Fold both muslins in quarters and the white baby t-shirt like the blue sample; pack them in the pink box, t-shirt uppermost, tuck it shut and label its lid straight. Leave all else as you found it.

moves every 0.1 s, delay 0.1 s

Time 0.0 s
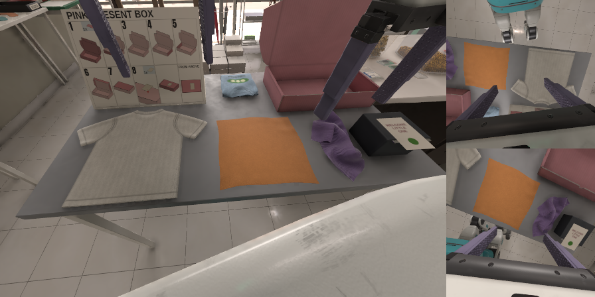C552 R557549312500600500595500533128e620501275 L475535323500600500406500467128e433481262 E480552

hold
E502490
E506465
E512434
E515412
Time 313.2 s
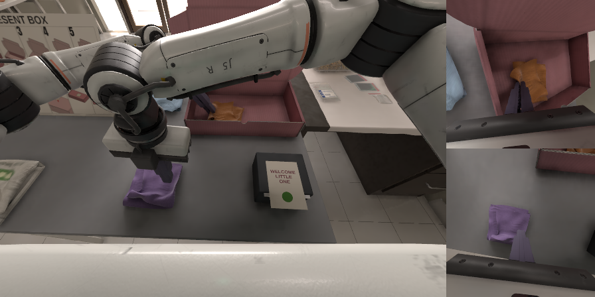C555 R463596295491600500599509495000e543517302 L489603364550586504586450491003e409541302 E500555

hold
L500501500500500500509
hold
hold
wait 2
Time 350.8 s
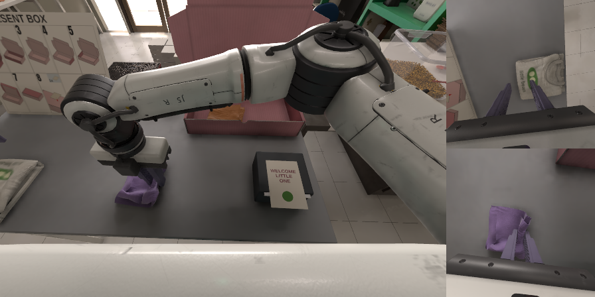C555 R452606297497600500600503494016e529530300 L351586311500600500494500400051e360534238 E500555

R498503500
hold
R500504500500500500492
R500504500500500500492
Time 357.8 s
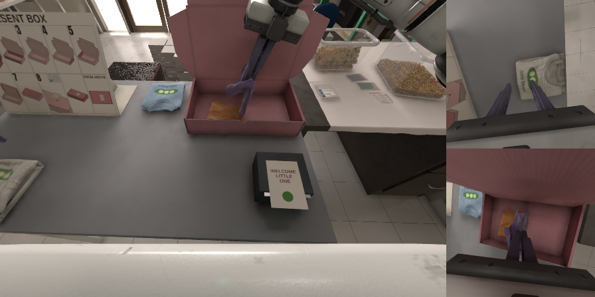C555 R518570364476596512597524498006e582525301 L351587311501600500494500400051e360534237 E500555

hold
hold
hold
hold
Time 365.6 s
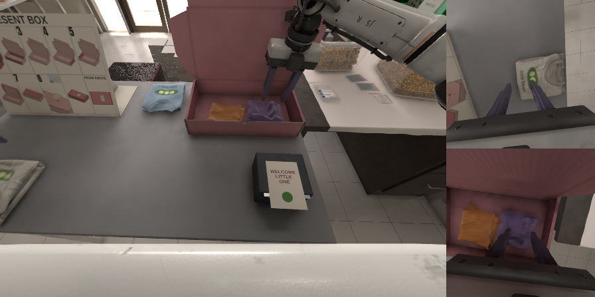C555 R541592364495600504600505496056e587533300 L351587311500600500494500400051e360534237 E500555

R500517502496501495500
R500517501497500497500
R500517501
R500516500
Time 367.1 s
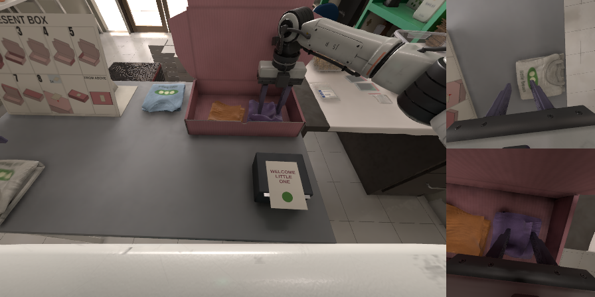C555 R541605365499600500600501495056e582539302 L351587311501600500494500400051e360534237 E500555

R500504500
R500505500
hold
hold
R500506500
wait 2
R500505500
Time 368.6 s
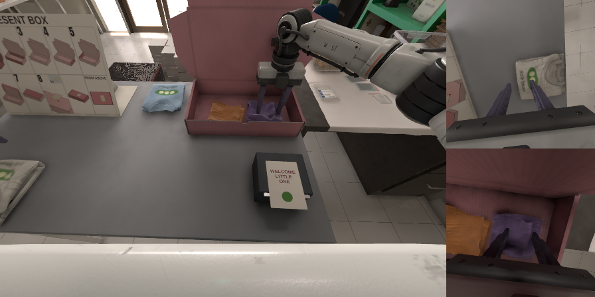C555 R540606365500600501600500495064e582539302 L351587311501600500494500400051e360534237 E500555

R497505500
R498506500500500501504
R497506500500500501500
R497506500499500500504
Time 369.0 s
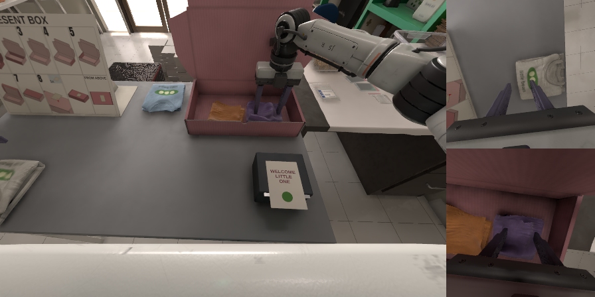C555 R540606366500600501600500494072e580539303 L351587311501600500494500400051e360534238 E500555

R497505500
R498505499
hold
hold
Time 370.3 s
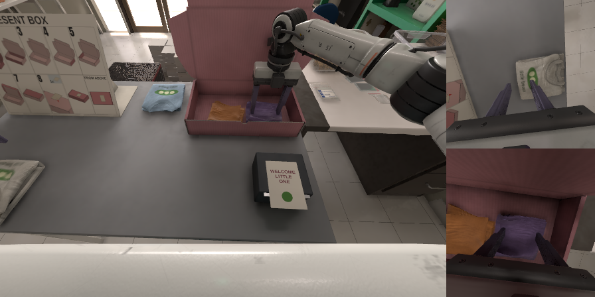C555 R538606366500600501600500495084e579539303 L351587311501600500494500400051e360534238 E500555

hold
hold
R499500500500500500490
R499498499499500500490
R499496499499500501490
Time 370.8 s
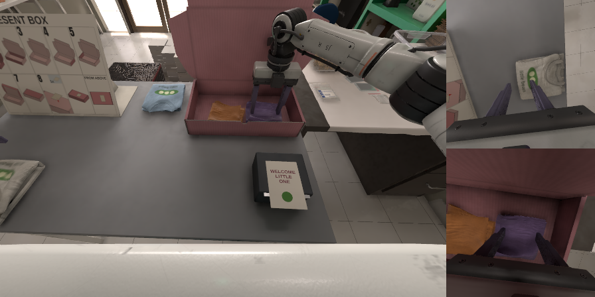C555 R538605365500600500600500495084e579539303 L351587311500600500494500400051e360534237 E500555

R499493499
R499494498500500500500
R498496497500500500482
R496497496
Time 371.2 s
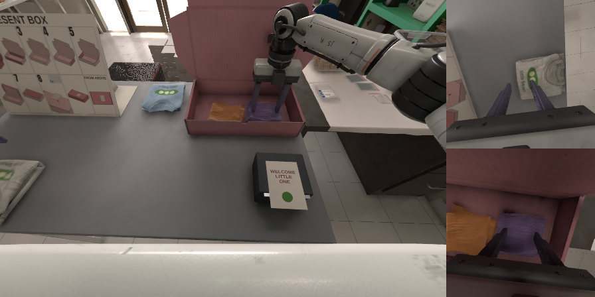C555 R537603365499600500600501495074e580538303 L351587311501600500494500400051e360534237 E500555

R495498495
R493499494
R493499493
R494500492
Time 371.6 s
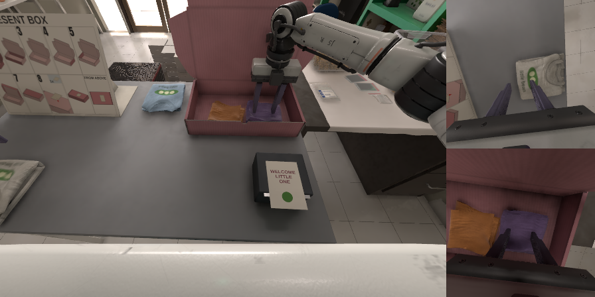C555 R534602362499600500600501495056e580537302 L351587311501600500494500400051e360534237 E500555

R496500492
R497501493
R497501492
R498501492
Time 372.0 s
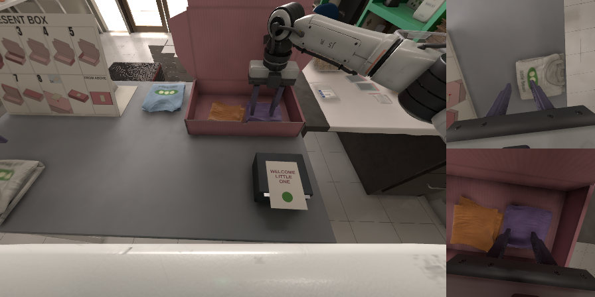C555 R533602359499600500600501495056e582538302 L351587311501600500494500400051e360534237 E500555

R499500492
R499500491
R499500491
R499500492
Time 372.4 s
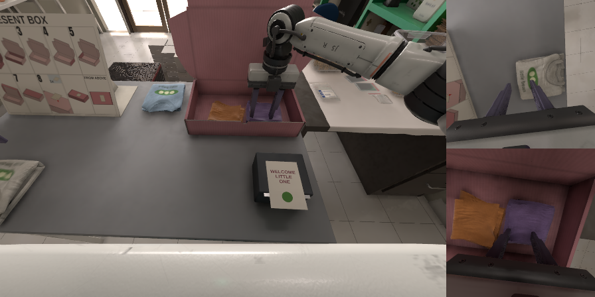C555 R532603355499600500600501495056e585538301 L351587311501600500494500400051e360534237 E500555

R499500492
R500500492
R500500493
R500500495
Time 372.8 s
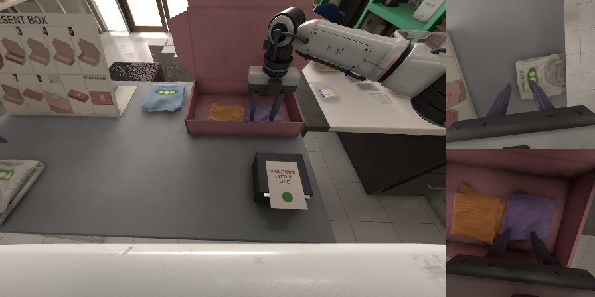C555 R532603352499600500600501495056e587538300 L351587311501600500494500400051e360534237 E500555

R500500497
R500500499
hold
hold
R500493499500500499500
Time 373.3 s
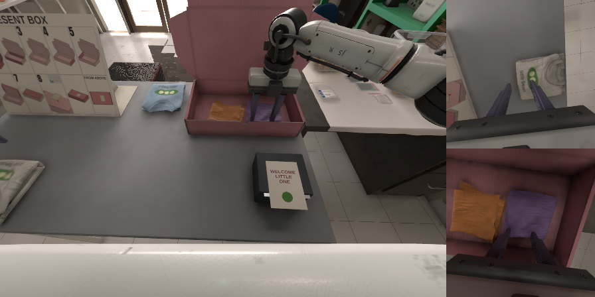C555 R532603351499600500600501495056e587538300 L351587311501600500494500400051e360534237 E500555

R501484499
R502475499501500499500
R504471499502500499500
R507468499503500500500
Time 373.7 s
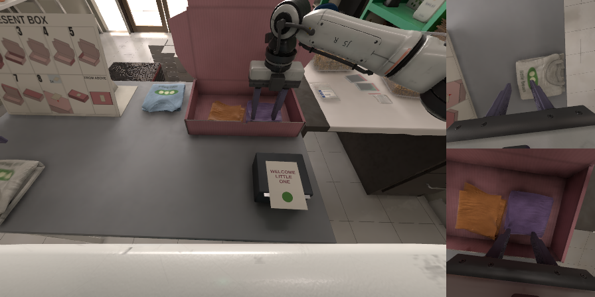C555 R532594350501600501600500495056e588533299 L351587311501600500494500400051e360534237 E500555

R510469498504500500500
R509475498503500500500
R507483499502500500500
R504492500
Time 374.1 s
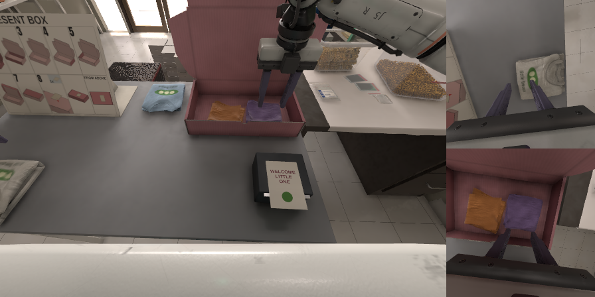C555 R536582350500600506600500494056e592528297 L351587311501600500494500400051e360534237 E500555

hold
R500500500
hold
R500500500 L500500500500500500494
R502498500500501500500 L499501500
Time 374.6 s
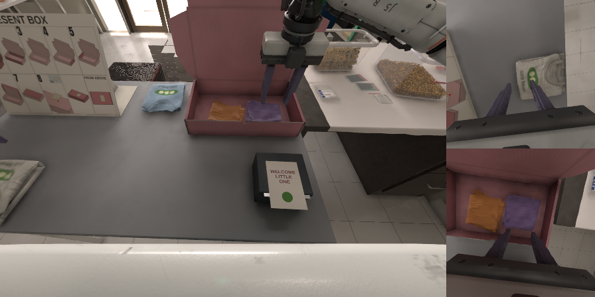C555 R537581349501600506600500495056e592528297 L351587311501600500494500400051e360534237 E500555

R505495499500503500500 L499503499499500501500
R510491498501505501500 L499505499
R514488498501507502500 L498507499498500500500
R519483497500511503500 L497510498
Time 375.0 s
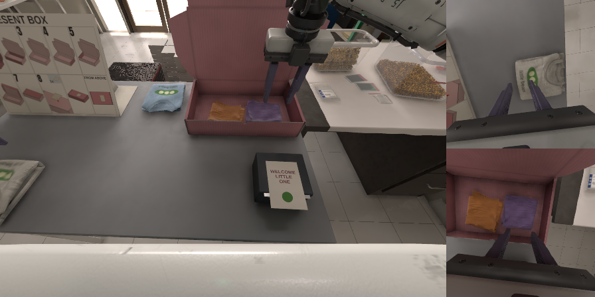C555 R540578349500600507599501489056e596527295 L350589310500600499494499400045e360534238 E500555

R523480496500513503500 L497512498498500500500
R524481495501514503500 L498512498498499501500
R524483495501514503504 L498511499498499501500
R524485495500514503500 L499511500498500500500
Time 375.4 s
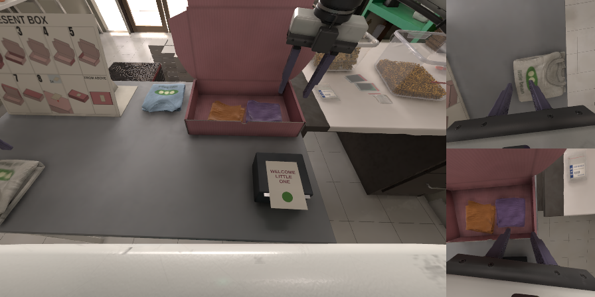C555 R550570347497600509595506469056e604525290 L349594310499600496495496400045e360534239 E500555

R524487495501514504500 L500511500
R524490495501515505500 L500510500
R524490494501515505500 L500509500
R523490494501515505500 L500509500
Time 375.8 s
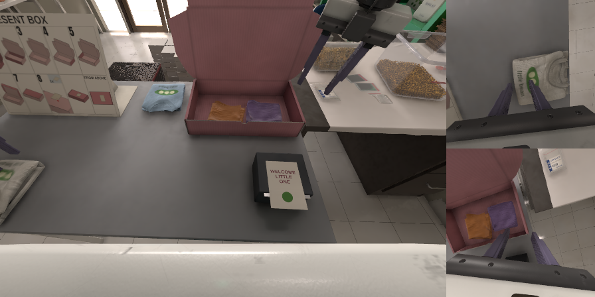C555 R560564344492599512585513449060e612525282 L349599310500600494494494400045e360535239 E500555

R522491494501515505500 L500509500
R522493494501515505500 L500509500
R522494494501515504500 L500508500
R519496495501512504500 L500506500
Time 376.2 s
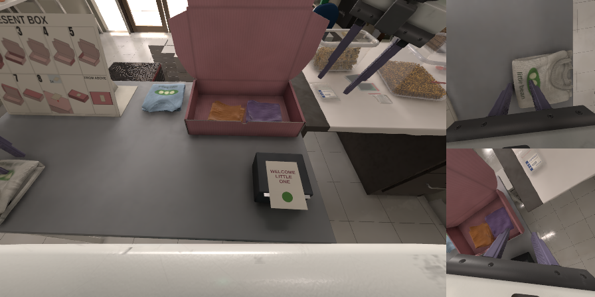C555 R570561342488598516570520431060e619526274 L349603310500600494494494400045e360535239 E500555

R514497496501509503500 L500505500
R509499497500506502500 L500504500
R505499498500504501500
L500501500
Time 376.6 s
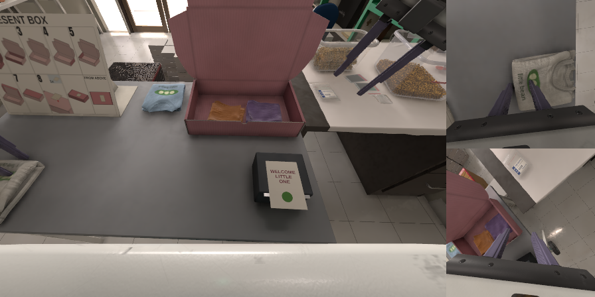C555 R576560340486597519560524423060e622526270 L349605310500600494494494400045e360535239 E500555

R501500500
R500500501500500500500
hold
hold
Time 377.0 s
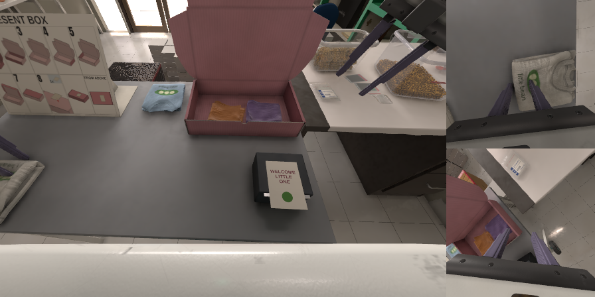C555 R576559340486597519559524423060e622526270 L349605310499600494494494400045e360535239 E500555

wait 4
L500502500
L500503500
L500503500
hold
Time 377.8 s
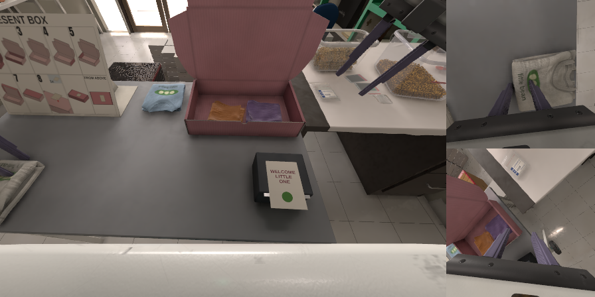C555 R576559340486597519559524423060e622526270 L349605310499600494494494400045e360535239 E500555

L500503500
hold
L500503500
hold
L500503500500500500500
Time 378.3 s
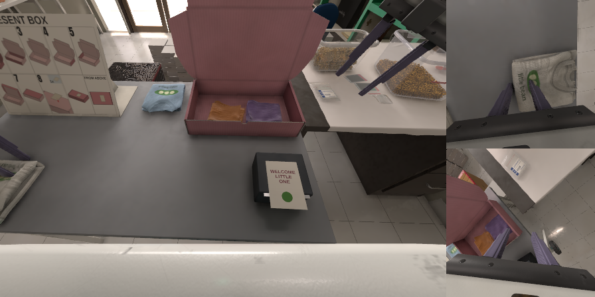C555 R576560340486597519559524423060e622526270 L349606310499600494494494400045e360535239 E500555

L500504500
R500500500
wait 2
L500504500500500500496
L500504499
L500504498500500500492
L500504497
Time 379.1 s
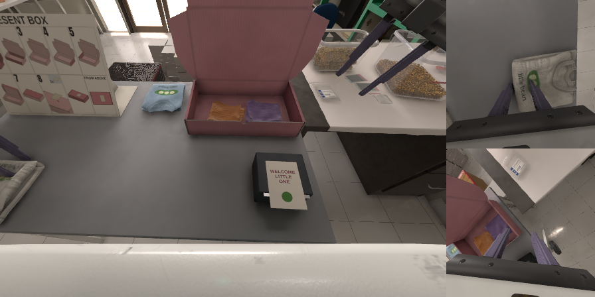C555 R576560340486597519559524423060e622526270 L349606309499600493494493400037e360536240 E500555

L499504498500500500495
L499504497
L500504497500500499496
L499504497499499499500
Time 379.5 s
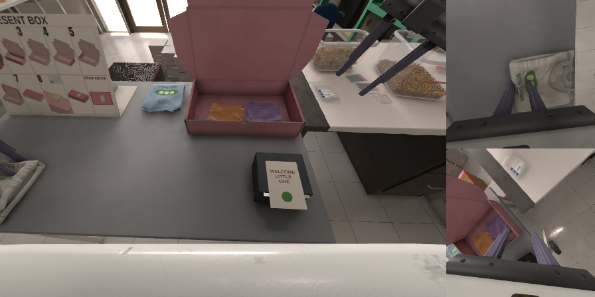C555 R576560340486597519559524423060e622526270 L349606308499600493494493400029e360536239 E500555

L499504497499499500496
L500504497499500500500
L499504497499500500496
L499504497
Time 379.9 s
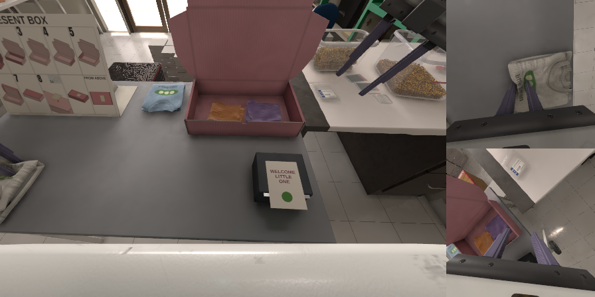C555 R576560340486597519559524423060e622526270 L349606308499600491495491401021e360536239 E500555

L499504497499500500496
L499504496
hold
L499504497
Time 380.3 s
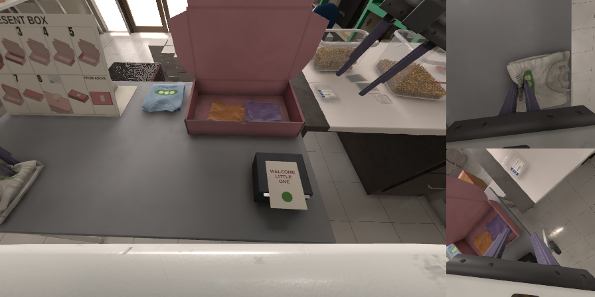C555 R576560340486597519559524423060e622526270 L349606307499600490495490401017e360536239 E500555

L499505497500500500491
L499505498500500500491
L499504499500500500495
L499504499500500500495
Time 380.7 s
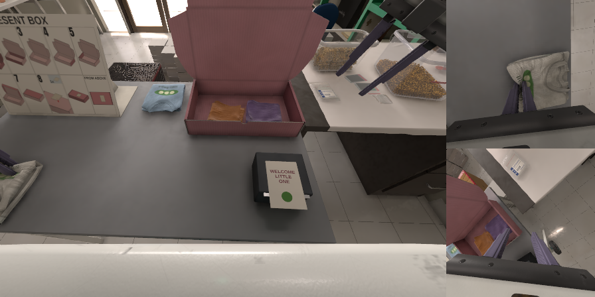C555 R576560340486597519559524423060e622526270 L349606306499600490495490401007e360536239 E500555

hold
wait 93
L499500500
L499499500
L499497499
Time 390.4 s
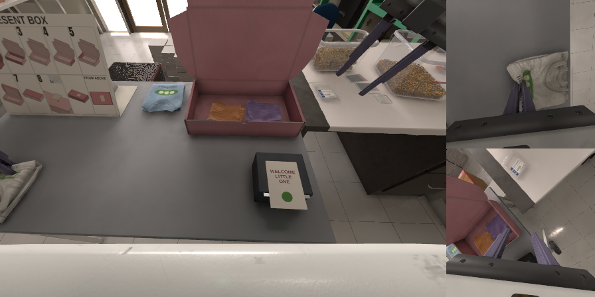C555 R576559340486597519559524423060e622526270 L349605306499600491495490401006e360536238 E500555

L499494499
L499491499500500499500
L500488499
L500485499
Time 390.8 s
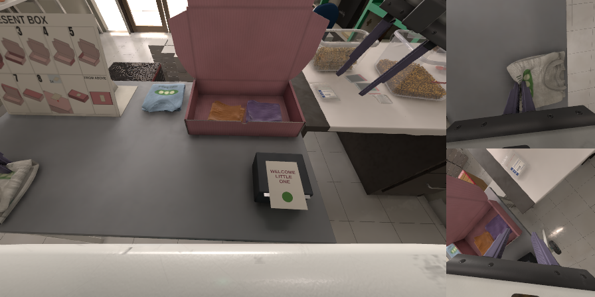C555 R576559340486597519559524423060e622526270 L349601306500600490494490401006e360535238 E500555

L500483499
L500480498501500500500
L500477498502500500500
L501473499503500499500
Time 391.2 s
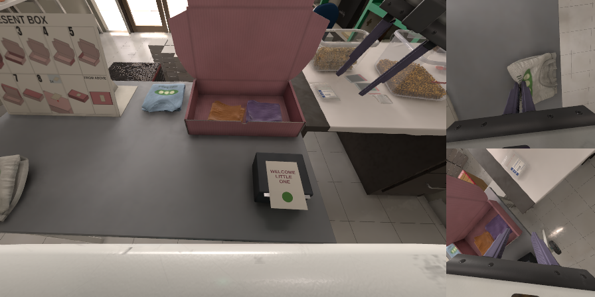C555 R576559340486597519559524423060e622526270 L349592305500600492495492400006e360535236 E500555

L503470499503500499500
L504468499503500500500
L505468499504499500500
L509472500504497500500
